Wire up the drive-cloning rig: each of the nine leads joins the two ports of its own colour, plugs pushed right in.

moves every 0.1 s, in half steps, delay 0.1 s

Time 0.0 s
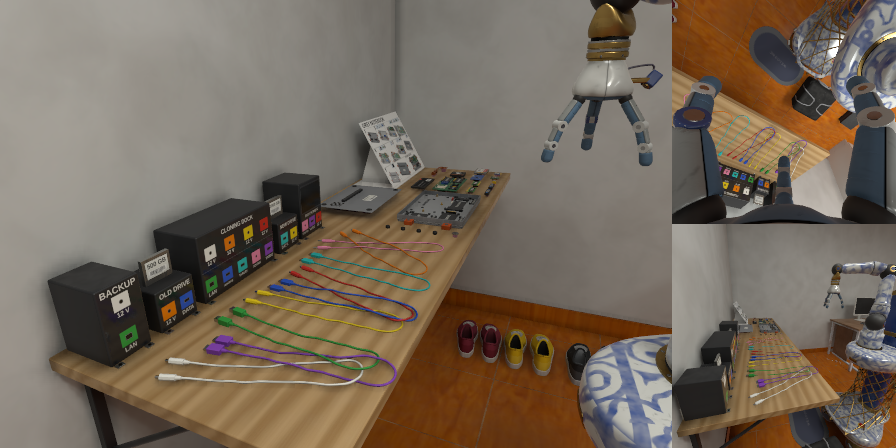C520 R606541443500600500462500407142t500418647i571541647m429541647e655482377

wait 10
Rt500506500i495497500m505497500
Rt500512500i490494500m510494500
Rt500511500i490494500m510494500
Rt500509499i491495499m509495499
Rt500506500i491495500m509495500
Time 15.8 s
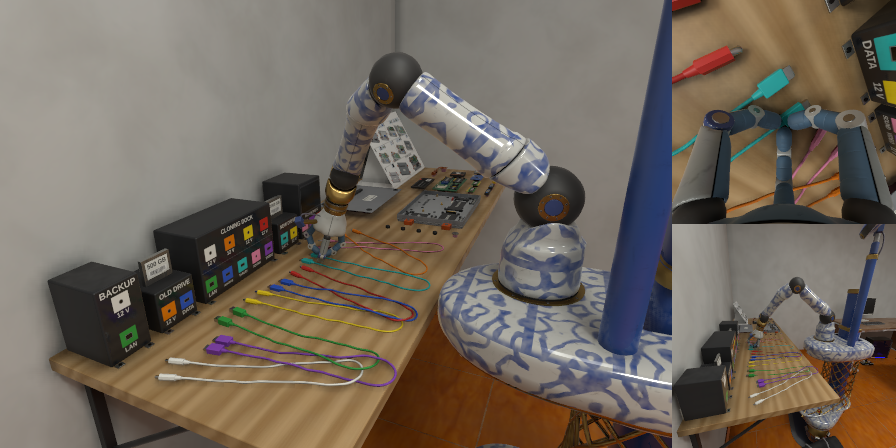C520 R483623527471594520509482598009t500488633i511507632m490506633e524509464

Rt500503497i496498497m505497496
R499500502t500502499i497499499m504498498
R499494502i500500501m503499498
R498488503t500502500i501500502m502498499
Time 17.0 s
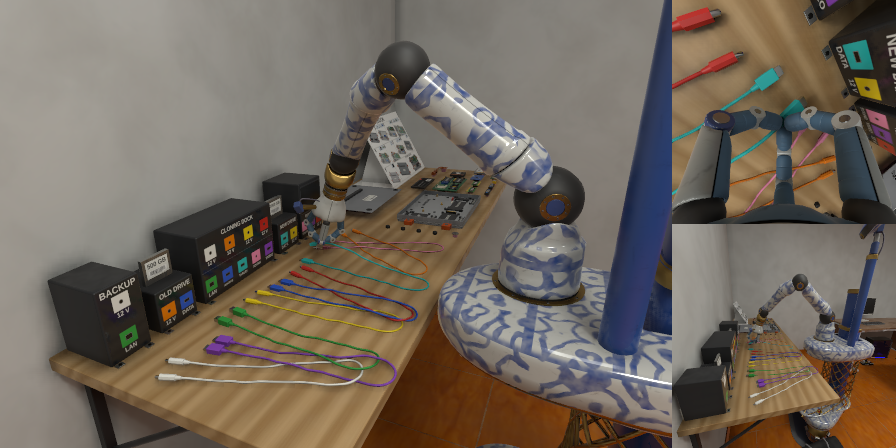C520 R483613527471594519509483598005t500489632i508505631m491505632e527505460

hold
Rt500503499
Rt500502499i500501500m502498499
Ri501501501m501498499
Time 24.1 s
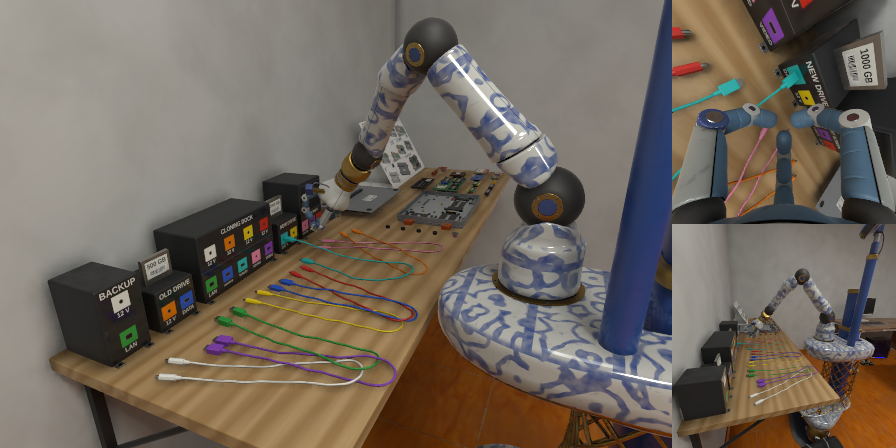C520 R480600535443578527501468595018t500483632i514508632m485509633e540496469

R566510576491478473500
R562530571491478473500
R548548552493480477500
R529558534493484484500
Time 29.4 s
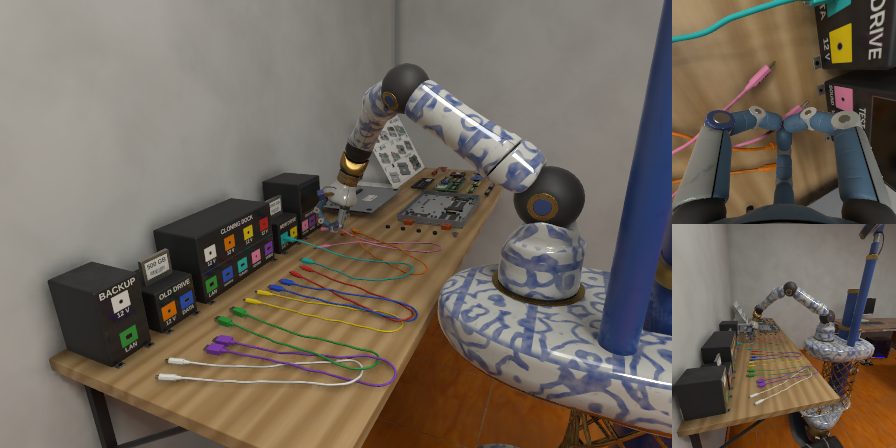C520 R489613553464593508474482595004t500489633i507504630m491506633e532514485

hold
Ri501500501
Rt500502499
R500502504502500501500m502497498
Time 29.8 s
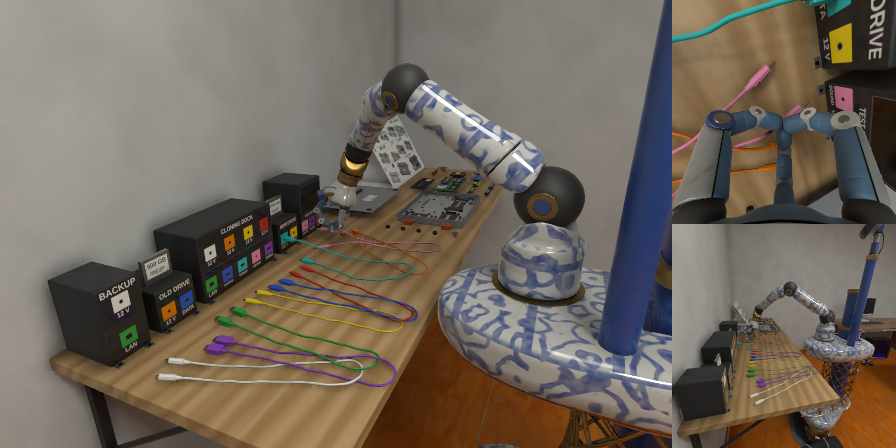C520 R489613553464593508474482595004t500489633i507504630m491506633e532514485

R501492503504506505500
R501480503506512513500
R500472504509516520500
R502476508511518523500
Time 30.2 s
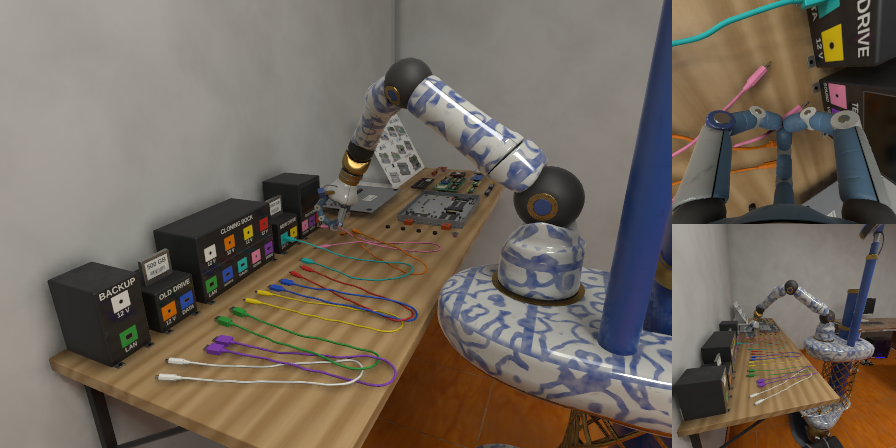C520 R489610553460591512479478595004t500489633i508504630m491506633e534511483

R499504509511518523500
R495532511510518522500e524484507
R483538516505512515500
R470530519503504507500t500503498
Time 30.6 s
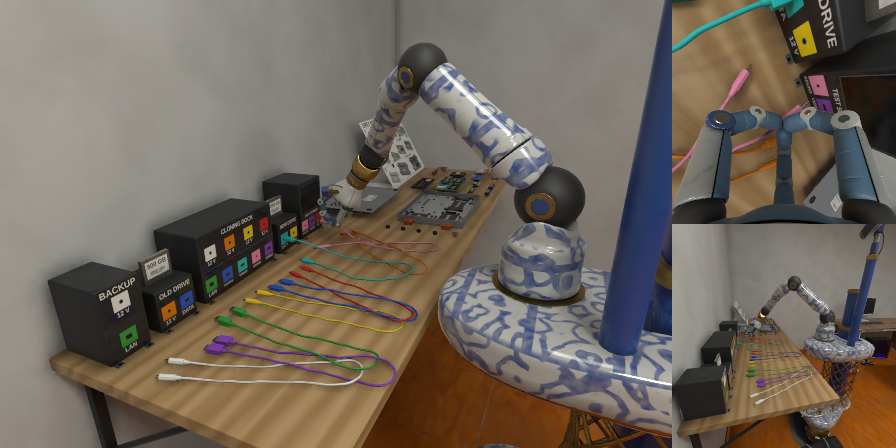C520 R489610555448581526497468595004t500489633i508504630m491506633e540506485

R470520519i501501501
R477512514
R488506509t500502498
hold
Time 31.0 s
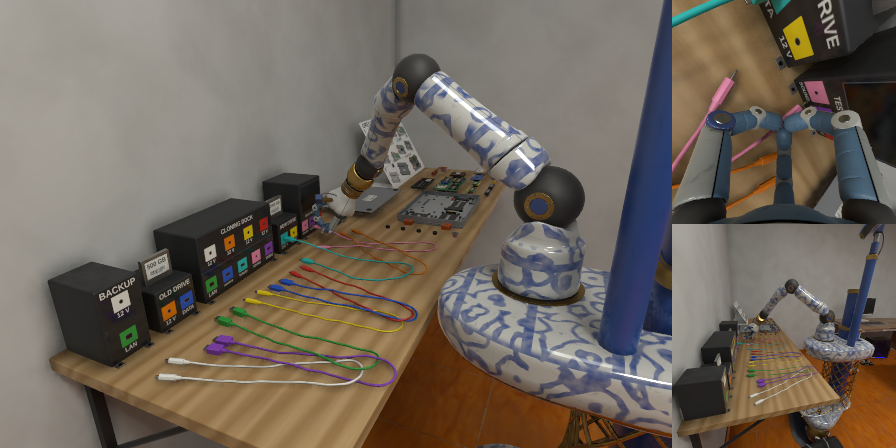C520 R484614558446579528500467594004t500489633i508505631m491506633e538510487

hold
hold
hold
Ri499499500
R496502507497500501500t500503498i498499498m503497497
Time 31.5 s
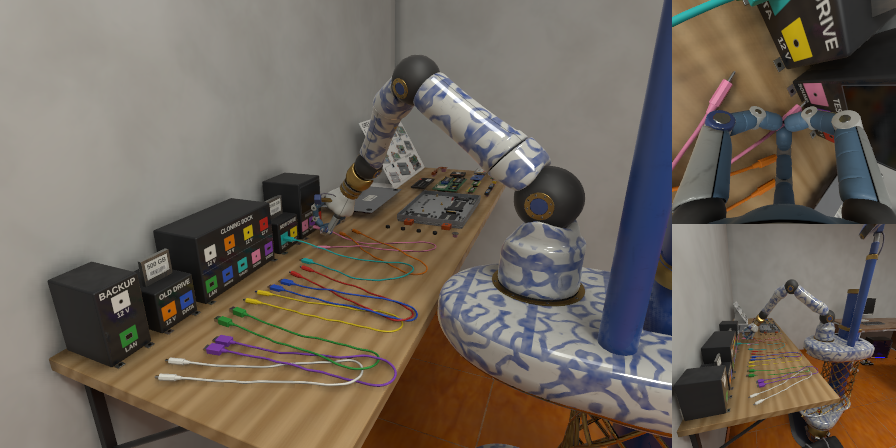C520 R483614558446579528500466594005t500489632i508505631m491505633e538511488

R489500510495500501500
R487500511495500501500i499499499
R489502510496500502500t500502499i501500501m502497498
R489502510i501501501
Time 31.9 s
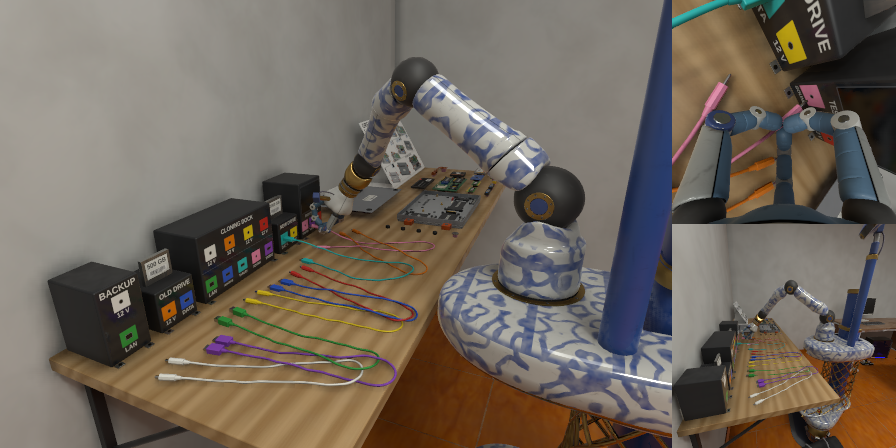C520 R482614559445580526500469595003t500489632i507504630m491506633e537512488

R491504511
R492506509
R494508510
R494510510
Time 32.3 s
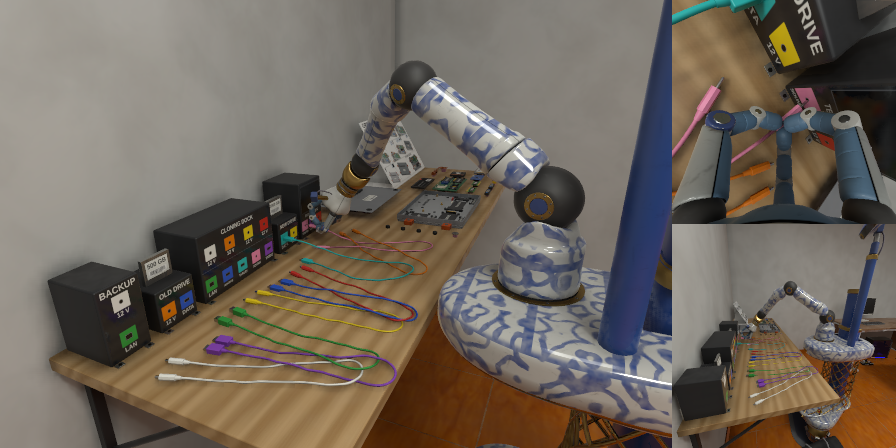C520 R480614560444579525500470595004t500489633i508505630m491505633e537513489

R495510511
R495506509
R495500504
R495498501
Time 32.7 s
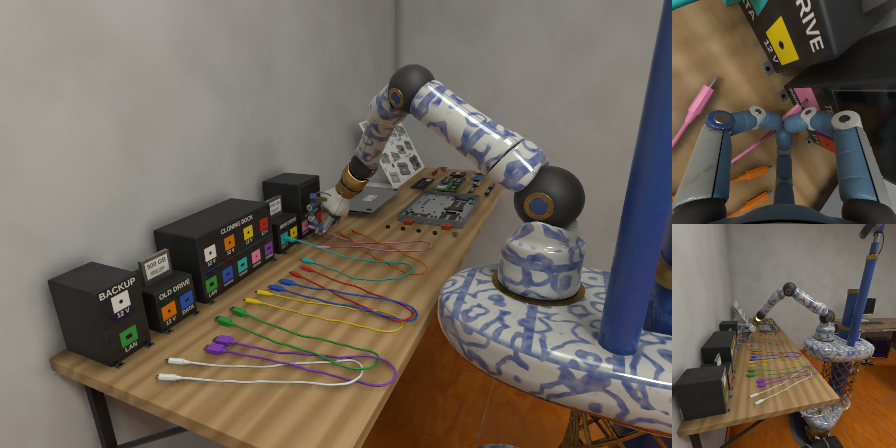C520 R479615561444579525500470595004t500489633i508505630m491506633e536515490

R493496503
R493496503
hold
Ri499499500m504497497
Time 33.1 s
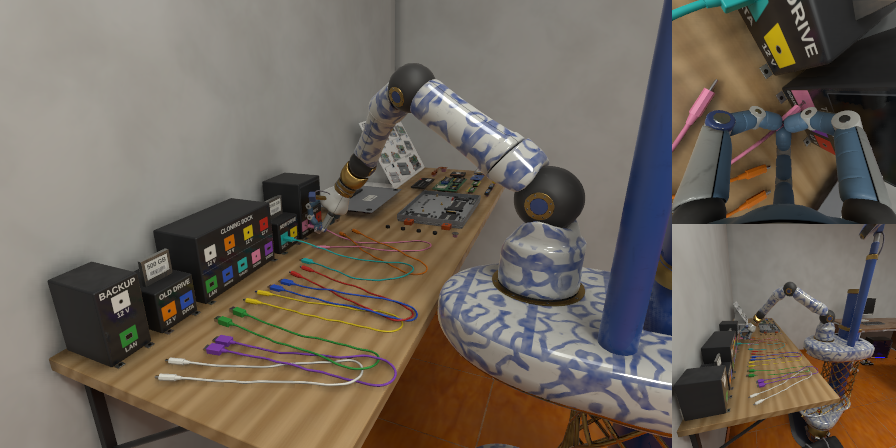C520 R479614561444579525500470595005t500489633i508505630m490505633e536514489

Rt500503498
Ri498499499m505497496
Rt500504498m505496496
hold
hold
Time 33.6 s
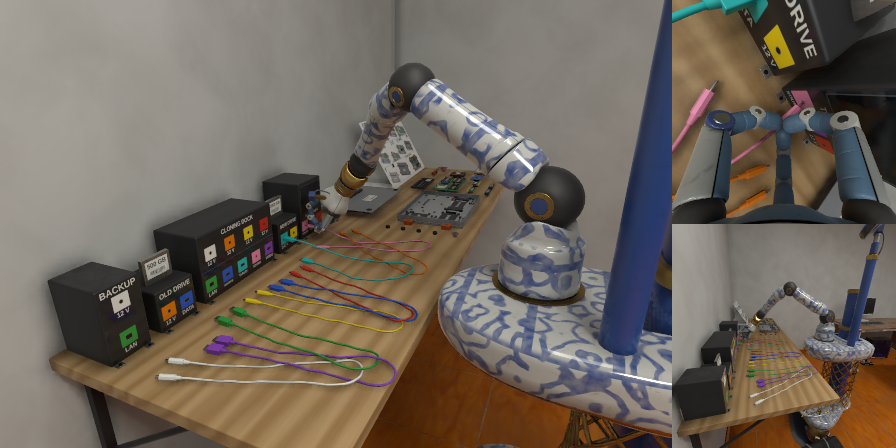C520 R479614561444579525500470595003t500489633i506504630m490505633e536514489

R492504505501500505500t500506496i497498498m508495494
R489502507504502512500t500510493i493496494m513492490
R486502508508504514500i492495494m513492489
R484502507508504514500t500511493m514491489
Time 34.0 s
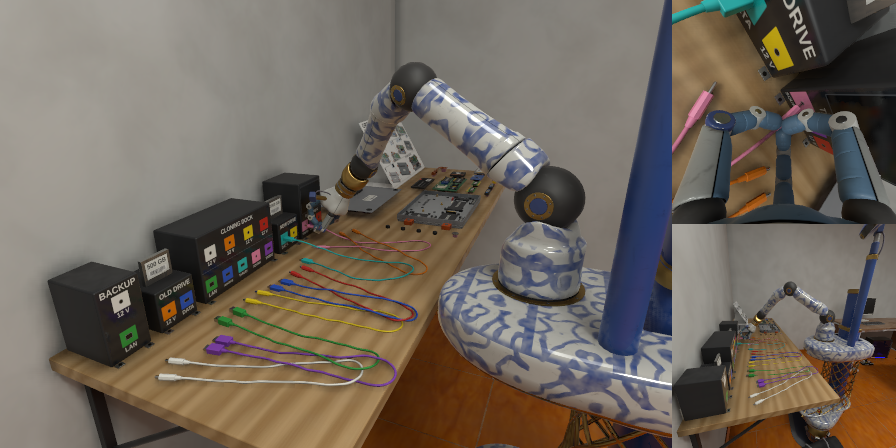C520 R478614561442576527502468595002t500489633i505503629m490505633e537514490

R484504507505504515500m514492489
R484502511505504515500
R481504512507502511500
R478504513505502508500
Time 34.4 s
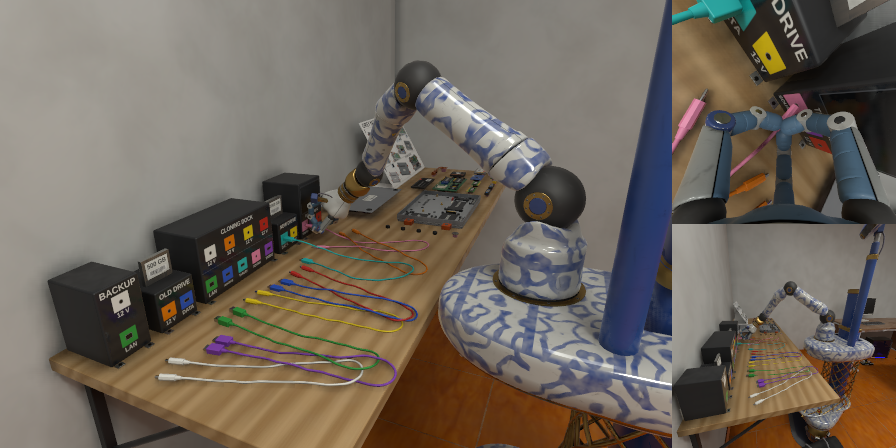C520 R477614562435569533509465593001t500490632i504502629m491505632e539514492

R478504513
R478504513501500503500
hold
R478502513
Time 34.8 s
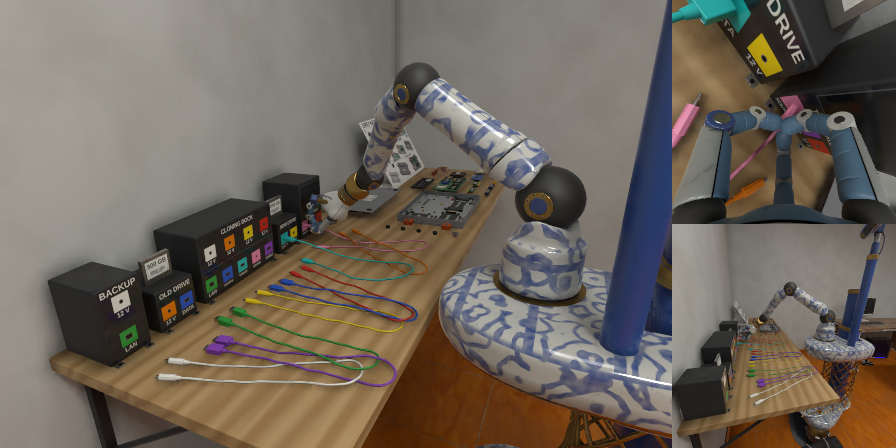C520 R476614562434566535511463592001t500489632i504502629m491505632e538515492

hold
Rt500511494m514493490
Rt500508496i497499498m510495494
Rt500506498i501501500m507497496
Rt500505499i502501502m506497498
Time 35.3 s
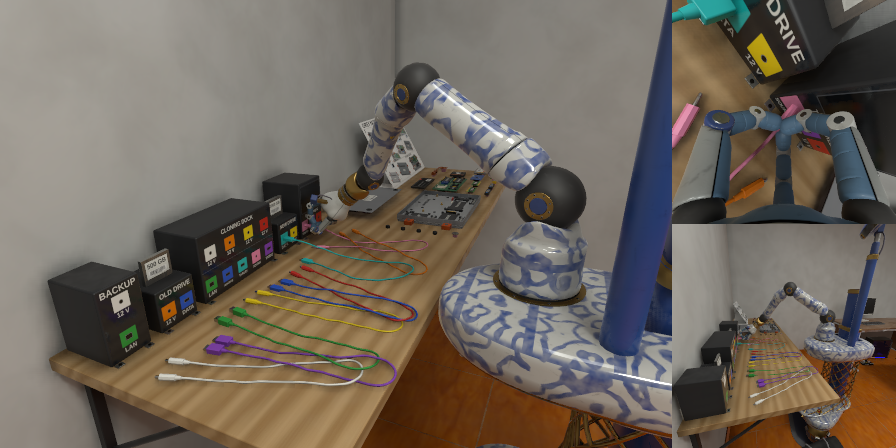C520 R476614562434566535511463592001t500489632i504502628m491505632e538515492

R478504513
hold
R481504512i500501500
R489504507t500503499i502502500m504499498
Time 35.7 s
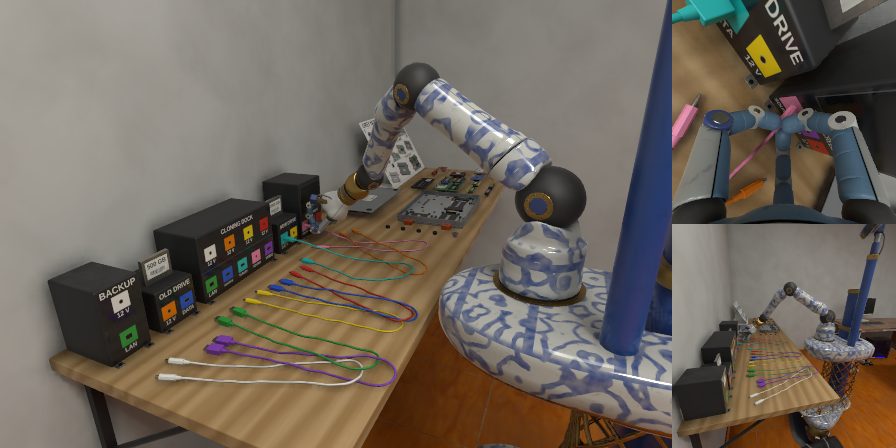C520 R476614562434566535511463592003t500488632i505503630m490505632e538515492

R495504504t500498500i507504502m499502500
R496504502t500495500i509505502m495504500
Rt500494500i508505502
R501500503i505503501m495503500
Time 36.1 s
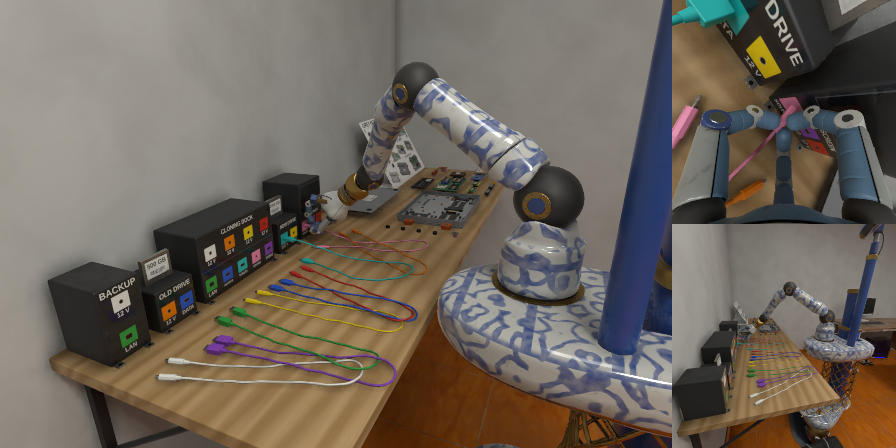C520 R476614562433566535511463592012t500485632i512507632m488507632e538514492

R506494501498500496500m498502501
R511486497494500491500
R515480495493500489500
R520478494494500487500
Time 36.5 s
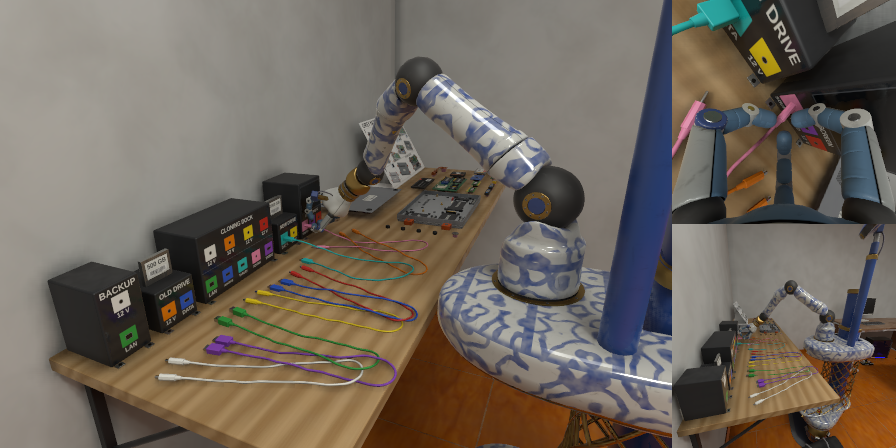C520 R478611561436569533510465593019t500482632i515509632m485509633e540512491

R521480492495500490500
R525482490497500493500
R528480484498500496500t500501500m501499499
R527472472498502496500i499500500
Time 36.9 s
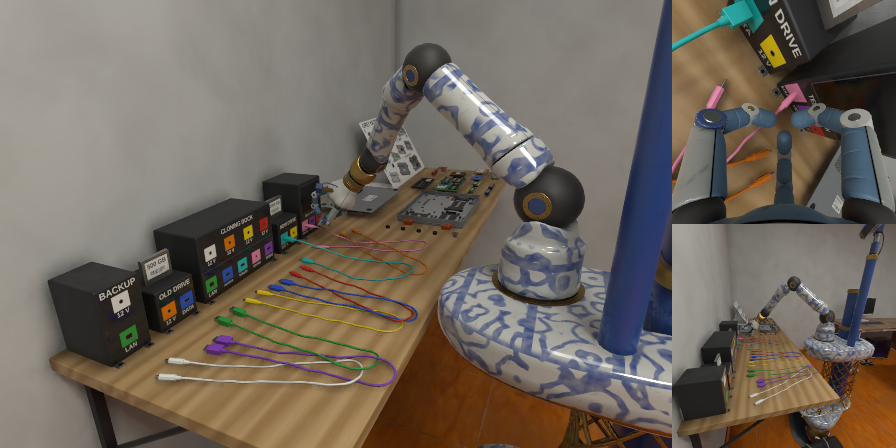C520 R484606558440574531508467594020t500482632i515509632m485509633e543506487

R516464458496504495500
R500458442493506493500
R486460426492508490500
R479474412491510488500
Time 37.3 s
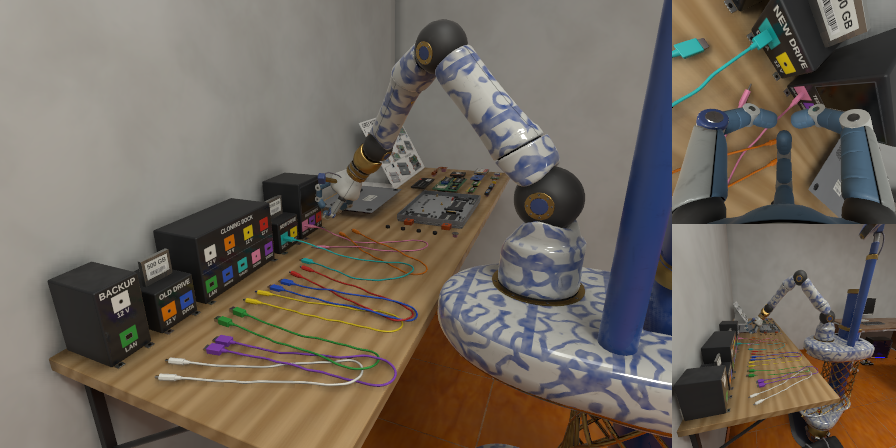C520 R487597546444577531510469595018t500483632i514509632m485509632e547496478

R477492404489510487500
R477500399491510488500
R477504399491512488500
R479510400491512488500
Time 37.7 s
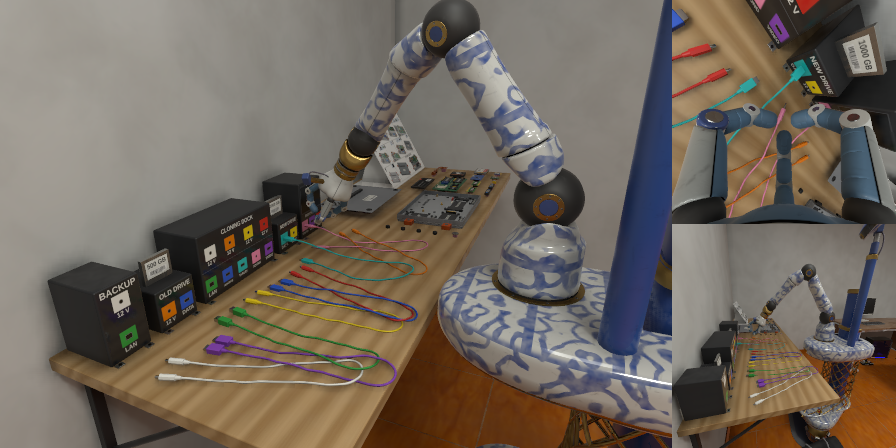C520 R482594524454583530515474595018t500483632i514509632m485509632e548489462

R479520403491512488500
R481540411493512489500
R482558421495512490500
R484564441495510492500
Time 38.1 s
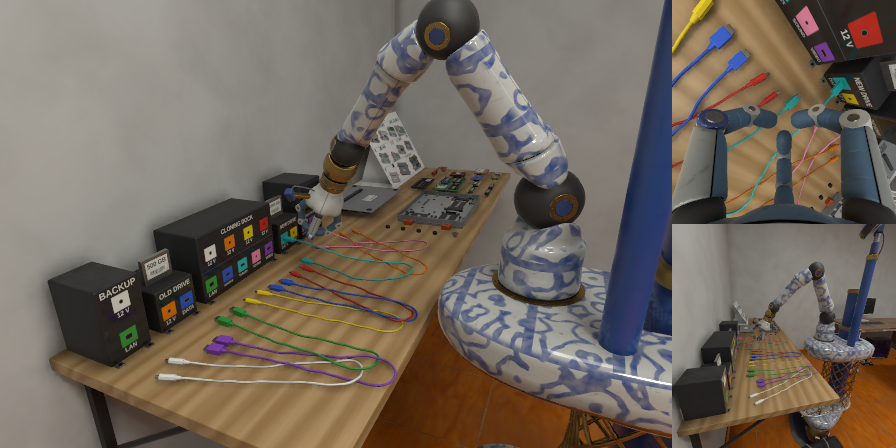C520 R479600503463588529521477595018t500483632i514509632m485509632e542489445

R488560458495508492500
R495546474
R496530484497502498500
hold
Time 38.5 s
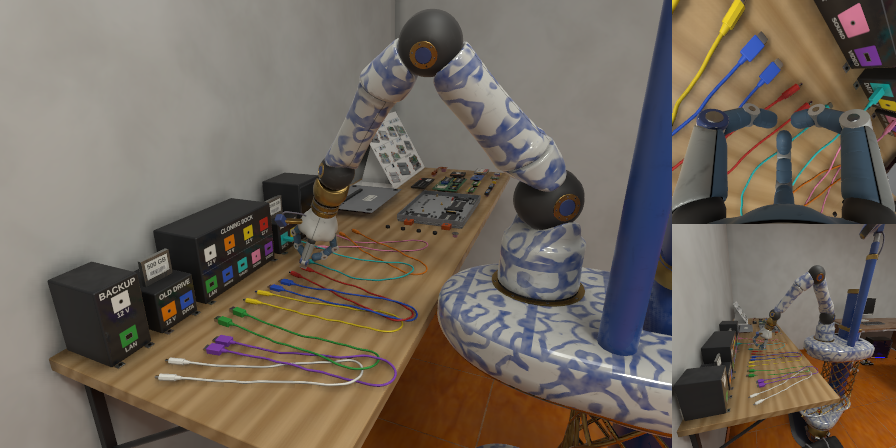C520 R477610494469590529525479594018t500483632i514509632m485509632e534495438

R499508502500500500500
hold
hold
hold
R492516509
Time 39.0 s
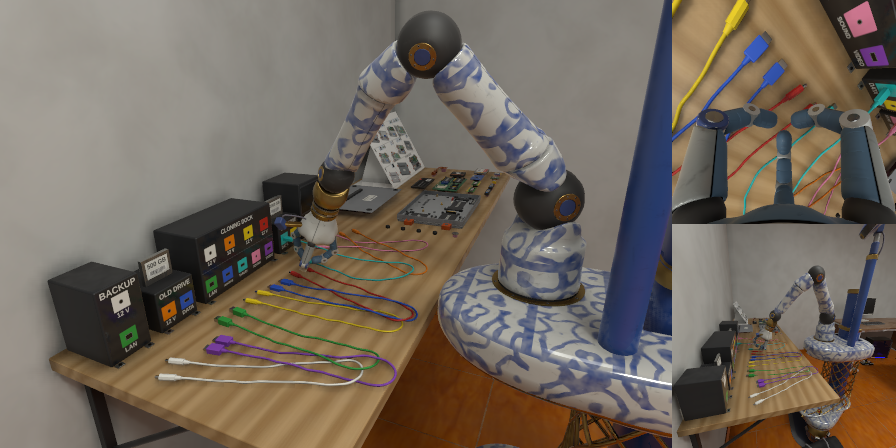C520 R477611493469591529526479594018t500483632i514509632m485509632e534495438

R483528516498502499500
R478536521498504499500
R478538521500504500500
R481532519
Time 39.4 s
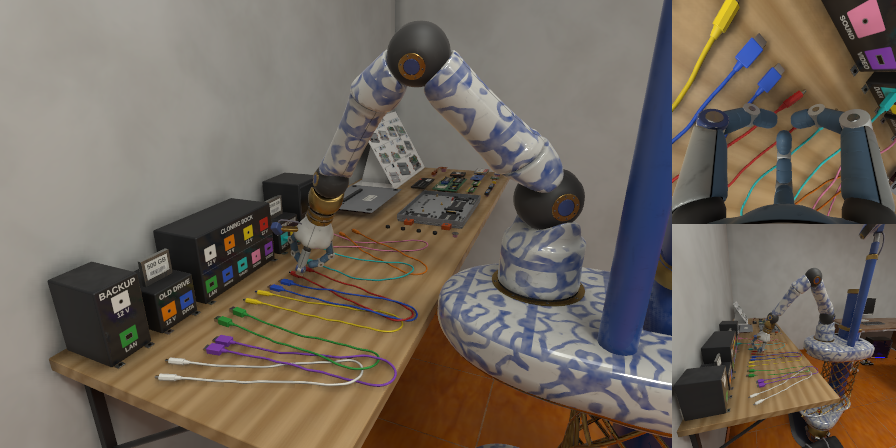C520 R474616496470591529527479594018t500483632i514509632m485509632e529499440

R487524513500502500500
hold
R498506503
hold
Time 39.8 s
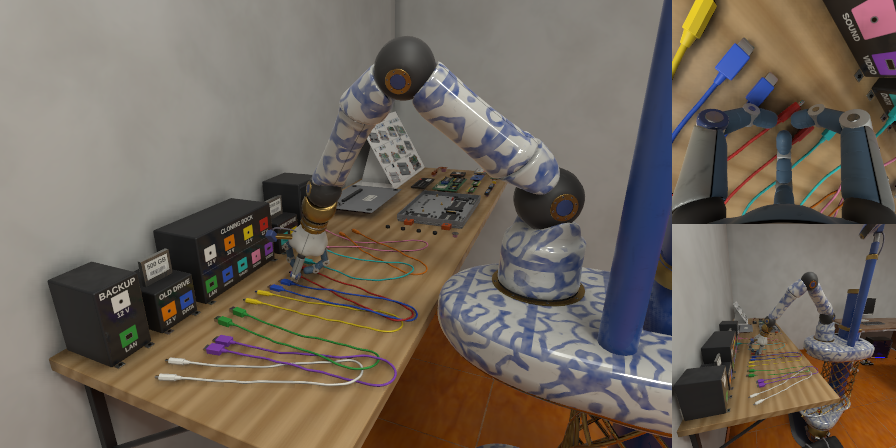C520 R471620498470591529529479593018t500483632i514509632m485509632e525504442

hold
hold
R497508505501500503500
R496514507502498504500
R499516506
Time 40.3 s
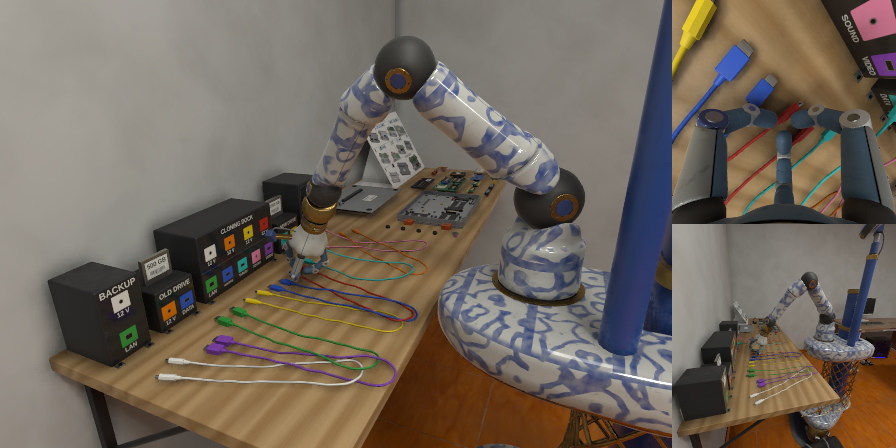C520 R470621498470591530529479593018t500483632i514509632m485509632e525504443

R500516504t500500501
R498516503
Rt500500502i498498500m502499500
Rt500503502i496497500m504498500
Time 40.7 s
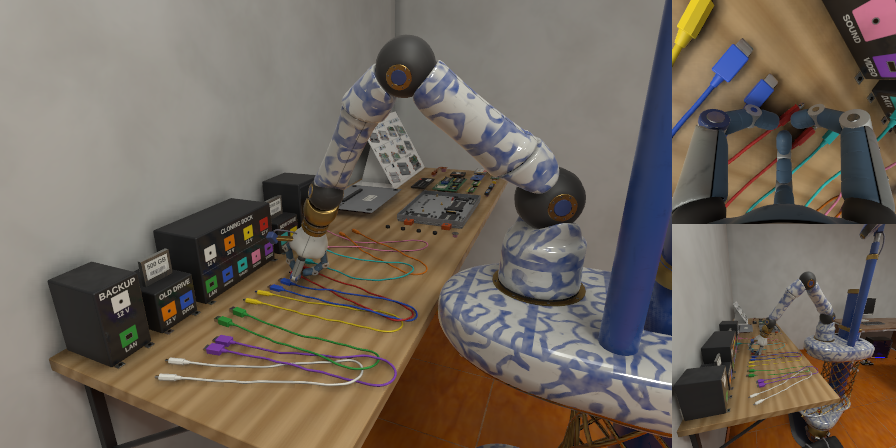C520 R470622498468590530528479594016t500485631i514509632m485509632e526503446

Rt500503502
Rt500503501i496497500m504498500
Rt500500501i498499499m501499499
Rt500501499i496498497m504497497
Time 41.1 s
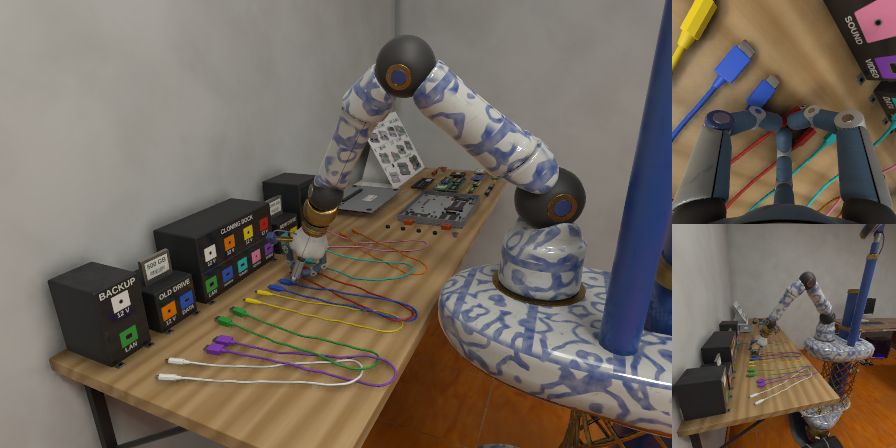C520 R470622498468590529528479594008t500490631i511506632m489507632e526503446

Rt500502499i496498497m505497497
R499506506i496497497m505496497
R499500506
R500492504i499499500m504496497
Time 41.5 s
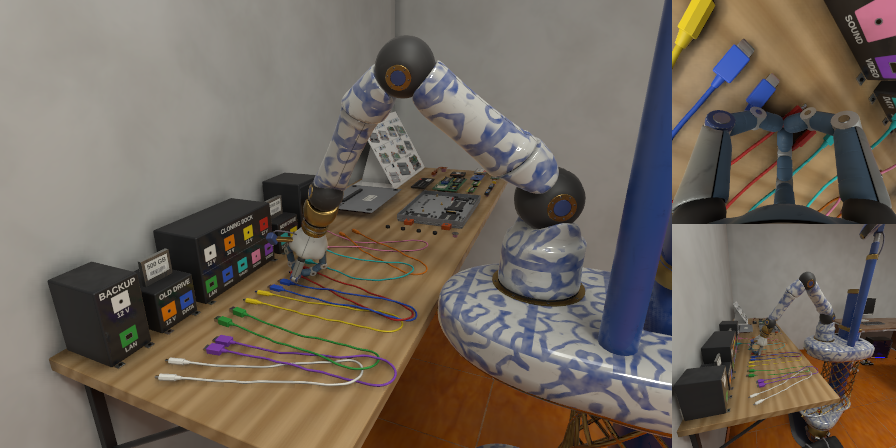C520 R470622498468590530528479594004t500490631i507504630m490507632e526503446

R501484503t500501499i501501501m502497498e504494455
R501478503t500501499i502501502m501498499e506492452
R501474503e510488457
R501476503t500502499i500500501m501498499e511488462
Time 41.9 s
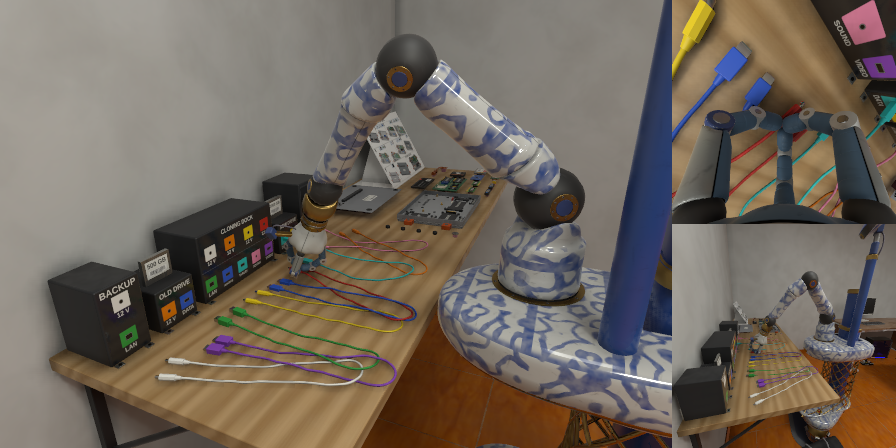C520 R470618499468590530528479593004t500489632i507504630m490507632e526503441

R501480503e512490465
R501490503e508494472
Re505496480
R498504503t500503498m502497498
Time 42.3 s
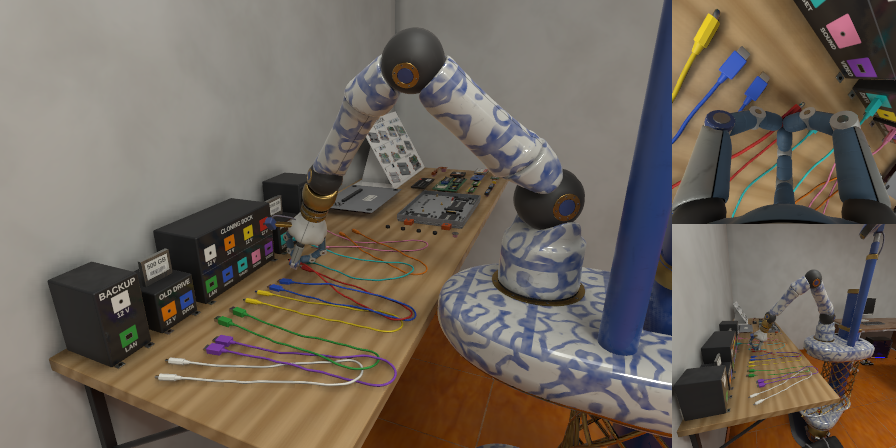C520 R470613498468590530528479593004t500489632i507504631m490507633e528501438

Ri499499499m503497498
hold
Rm503496498
Rt500503499i501500500m502497498
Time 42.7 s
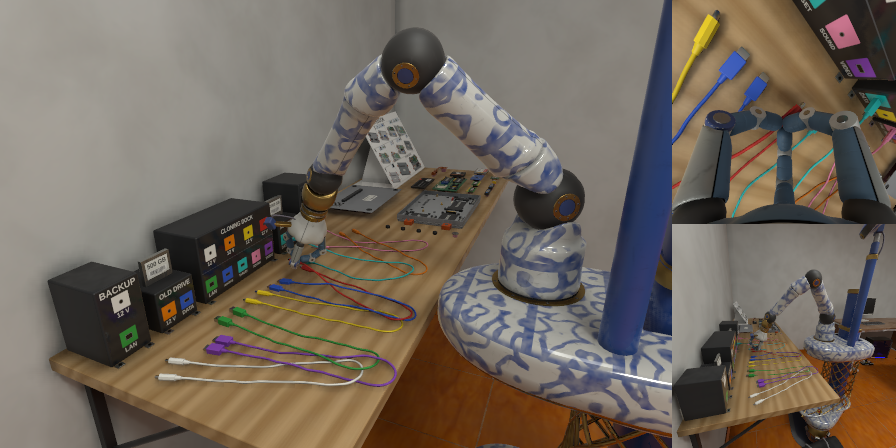C520 R470613499468590530528478593004t500489632i507503631m490507633e528501438

Rt500502499i500501500
R501502505500502500500
R504492512506510501500
R506480520511516502500
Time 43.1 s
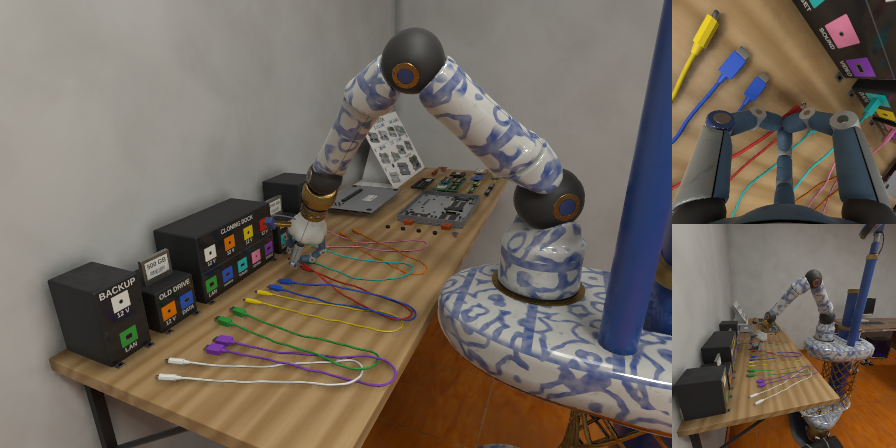C520 R470613499469590531529478593004t500490632i507504631m490507633e528501438

R509468527517522503500
R512464533520526505500
R513462536521528508500
R514462539520528510500
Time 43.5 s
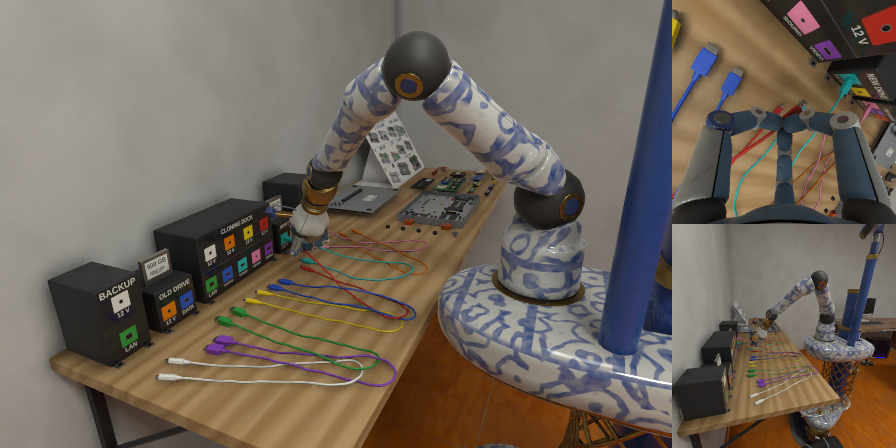C520 R473605504472585545544469585004t500490632i506504631m490507633e527503427

R517462548522526511500t500503498i499499500m502496498
R522466560521524508500i499499499m503495497
R528476573515520507500t500504498i498499499
R533484584509514505500m504495497
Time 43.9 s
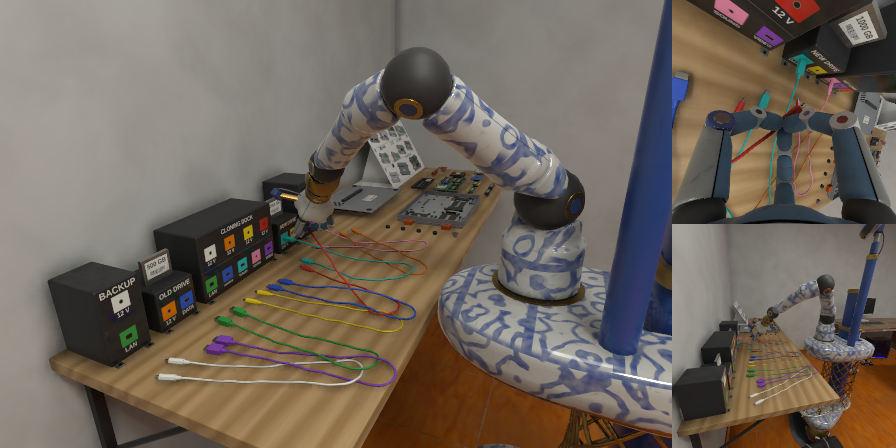C520 R477596515476575562562462569004t500490632i506504630m490507633e525509417

R536490590505510503500t500503499i500500501m502496498
R536494590502508501500i501500501
R536496590500508500500
R536494590499508502500t500502498i501500500m502497498
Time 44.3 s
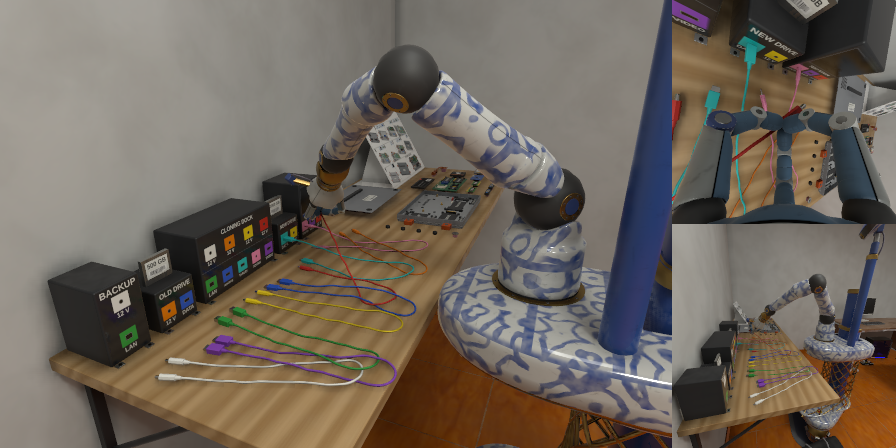C520 R485592533480571567569461561003t500490633i506504631m490507633e523507430

R535494589499506502500i501500500
R535494589501506503500t500501499i502501501
R535498589501502503500m501498499
R535504589500494500500m502498498
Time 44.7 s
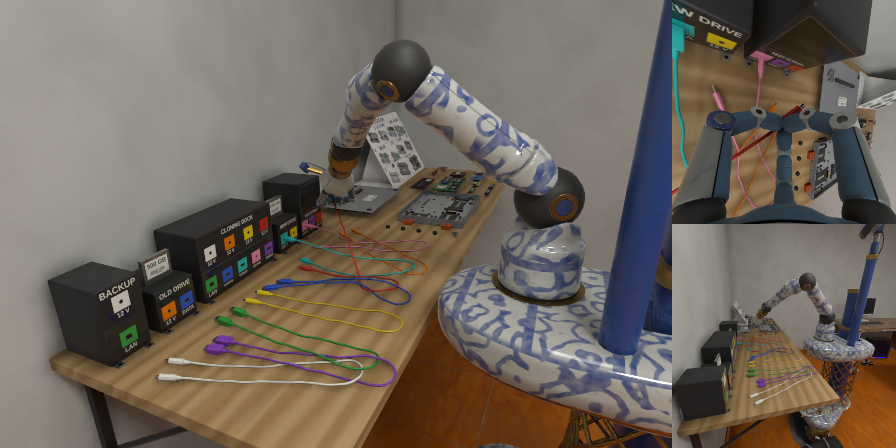C520 R493590553483571568573462557004t500490632i507504631m489506633e524505447

R535512585498484499500t500502499i499500500
R533518576497476501500i499499499m503497497
R526522565499472502500
R517522553500466500500t500502498m503497498
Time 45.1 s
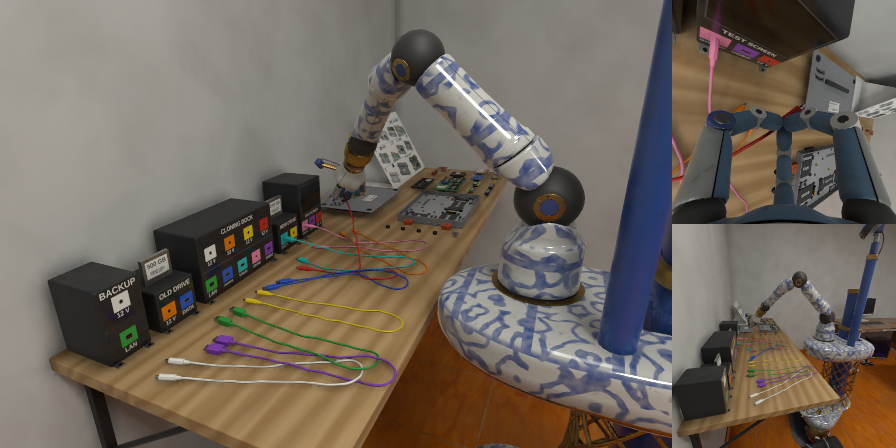C520 R500593570477572565567463565005t500490633i507504632m489506633e538499472

R508522533498464499500
R500524516496464500500
R492530502496464500500t500503498
R488534497496462500500i499500499m504497497
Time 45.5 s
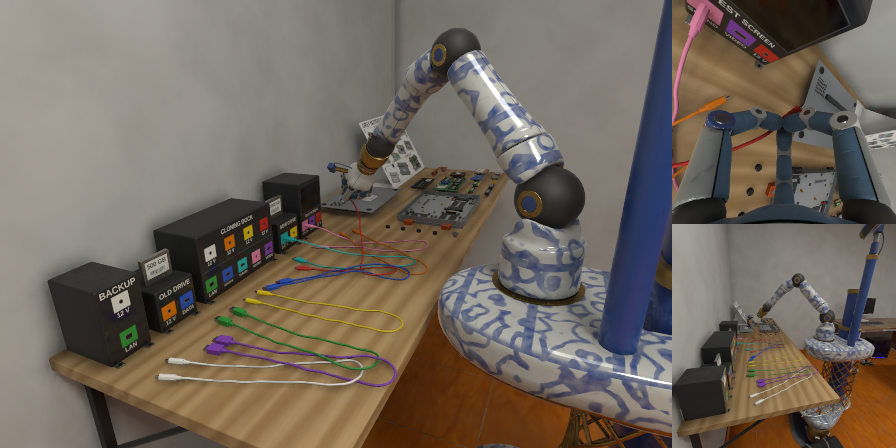C520 R503597578463573557548463579004t500490632i507504631m489506633e560500493

R487536494497462501500
R488538493499464502500
R485538493501464503500
R484538495501464505500
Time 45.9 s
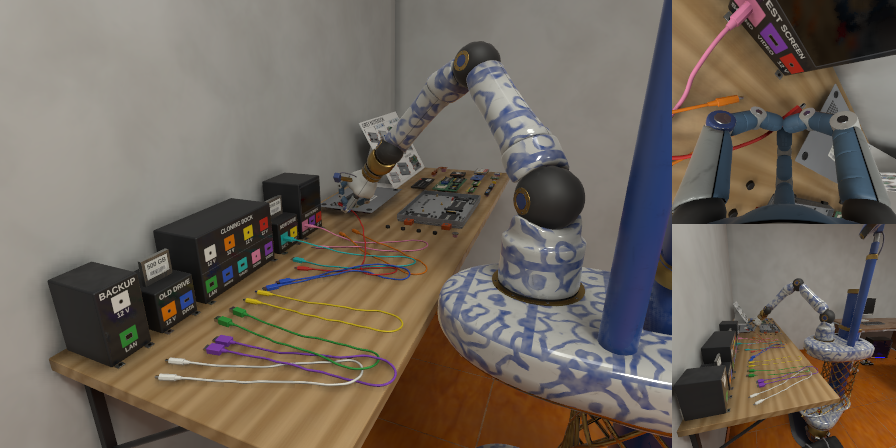C520 R501604576450574544525464590004t500490632i506504630m490507633e574507505

R477538503501470505500
R465538511501478505500
R463532515i500500501m503497498
R473520514499496502500m503497497
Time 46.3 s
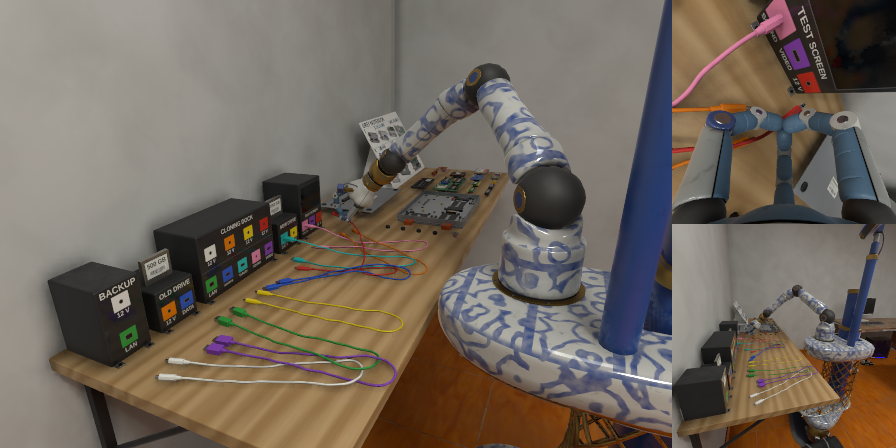C520 R495612576439572533506462592004t500490632i506504630m490507633e582518514

R483512508t500502499
hold
hold
hold
